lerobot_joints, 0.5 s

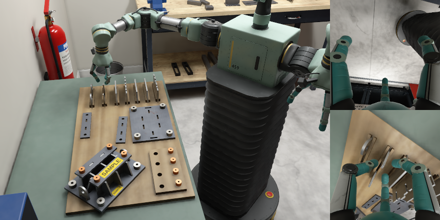R joints 96 86 -95 90 -126 105 11, 395 -600 948, 6 -5 -100, -76 65 -8, 35, tips 0 -25 147, 22 13 146, -22 13 147. L joints 141 67 -104 115 -115 145 -97, 333 359 1187, 0 0 -100, 0 -100 0, 142, tips 0 82 147, 71 -41 147, -71 -41 147. Torso joints 355. Base. Camera 1208 510 1753, -61 -53 -60, -65 76 -1
{"right_j1.pos": 96.0, "right_j2.pos": 85.6, "right_j3.pos": -95.5, "right_j4.pos": 89.8, "right_j5.pos": -125.7, "right_j6.pos": 105.2, "right_j7.pos": 11.4, "right_grip.pos": 24, "right_thumb_x.pos": 0.0, "right_thumb_y.pos": -25.3, "right_thumb_z.pos": 146.7, "right_index_x.pos": 21.8, "right_index_y.pos": 12.5, "right_index_z.pos": 146.1, "right_middle_x.pos": -22.1, "right_middle_y.pos": 13.1, "right_middle_z.pos": 147.0, "left_j1.pos": 141.3, "left_j2.pos": 66.9, "left_j3.pos": -104.4, "left_j4.pos": 114.5, "left_j5.pos": -115.3, "left_j6.pos": 145.1, "left_j7.pos": -96.6, "left_grip.pos": 100, "left_thumb_x.pos": 0.0, "left_thumb_y.pos": 82.0, "left_thumb_z.pos": 146.6, "left_index_x.pos": 71.1, "left_index_y.pos": -41.1, "left_index_z.pos": 146.5, "left_middle_x.pos": -71.1, "left_middle_y.pos": -41.0, "left_middle_z.pos": 146.5, "t1.pos": 355.4, "forward.pos": 0.0, "left.pos": 0.0, "turn_left.pos": 0.0}

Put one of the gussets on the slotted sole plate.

{"right_j1.pos": 92.3, "right_j2.pos": 85.3, "right_j3.pos": -96.4, "right_j4.pos": 89.6, "right_j5.pos": -123.1, "right_j6.pos": 99.0, "right_j7.pos": 14.6, "right_grip.pos": 18, "right_thumb_x.pos": 0.0, "right_thumb_y.pos": -19.9, "right_thumb_z.pos": 146.7, "right_index_x.pos": 18.8, "right_index_y.pos": 10.5, "right_index_z.pos": 147.1, "right_middle_x.pos": -17.6, "right_middle_y.pos": 10.1, "right_middle_z.pos": 147.0, "left_j1.pos": 141.3, "left_j2.pos": 66.9, "left_j3.pos": -104.4, "left_j4.pos": 114.5, "left_j5.pos": -115.3, "left_j6.pos": 145.1, "left_j7.pos": -96.5, "left_grip.pos": 100, "left_thumb_x.pos": 0.0, "left_thumb_y.pos": 82.0, "left_thumb_z.pos": 146.6, "left_index_x.pos": 71.1, "left_index_y.pos": -41.1, "left_index_z.pos": 146.5, "left_middle_x.pos": -71.1, "left_middle_y.pos": -41.0, "left_middle_z.pos": 146.5, "t1.pos": 355.4, "forward.pos": 0.0, "left.pos": 0.0, "turn_left.pos": 0.0}
